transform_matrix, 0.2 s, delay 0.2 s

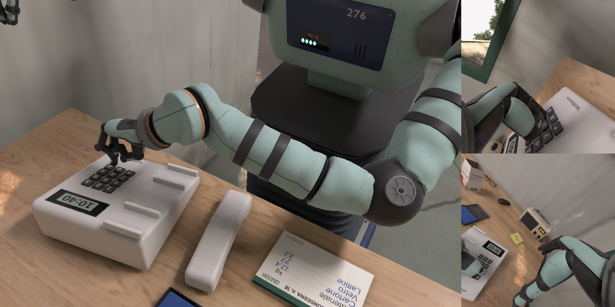R 497 -301 314, 0 0 -100, 100 0 0, 81, tips 13 -10 103, 18 89 104, 3 90 105. L 495 -232 60, 24 -28 -93, -13 94 -32, 0, tips 18 -37 68, 15 -39 104, 5 -37 63. Camera 797 179 513, -64 -38 -67, -53 85 3
right matrix: 0.000 1.000 -0.002 0.497 1.000 0.000 0.002 -0.301 0.002 -0.002 -1.000 0.314; gripper: 0.081; thumb: 0.013 -0.010 0.103; index: 0.018 0.089 0.104; middle: 0.003 0.090 0.105
left matrix: -0.963 -0.129 0.236 0.495 -0.195 0.939 -0.284 -0.232 -0.185 -0.320 -0.929 0.060; gripper: 0.000; thumb: 0.018 -0.037 0.068; index: 0.015 -0.039 0.104; middle: 0.005 -0.037 0.063

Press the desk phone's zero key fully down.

right matrix: 0.001 1.000 -0.001 0.497 1.000 -0.001 0.001 -0.301 0.001 -0.001 -1.000 0.314
left matrix: -0.964 -0.128 0.234 0.492 -0.194 0.939 -0.283 -0.225 -0.184 -0.318 -0.930 0.042; thumb: 0.018 -0.037 0.067; index: 0.014 -0.041 0.105; middle: 0.005 -0.036 0.063
